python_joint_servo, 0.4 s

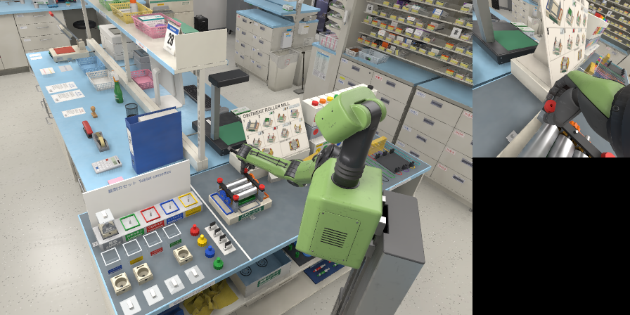R joints 21 40 57 -73 98, 474 -620 138, 22 -5 -97, -29 -96 -1, 29, tips 14 25 124, 24 70 125, 6 70 124, -10 42 56. Torso joints 913. Base. Camera 117 713 1209, 24 -78 -58, -94 -33 5
arm.servo_j([0.371, 0.700, 0.987, -1.274, 1.712])
arm.gripper.move(0.029)
arm.move_thumb(0.014, 0.025, 0.124)
arm.move_index(0.024, 0.070, 0.125)
arm.move_middle(0.006, 0.070, 0.124)
arm.move_ring(-0.010, 0.042, 0.056)
torso.move(0.913)
base.move(0.000, 0.000, 0.000)

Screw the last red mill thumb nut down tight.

arm.servo_j([0.372, 0.700, 0.986, -1.274, 1.711])
arm.gripper.move(0.036)
arm.move_thumb(0.015, 0.021, 0.124)
arm.move_index(0.023, 0.072, 0.125)
arm.move_middle(0.006, 0.073, 0.125)
arm.move_ring(-0.010, 0.040, 0.066)
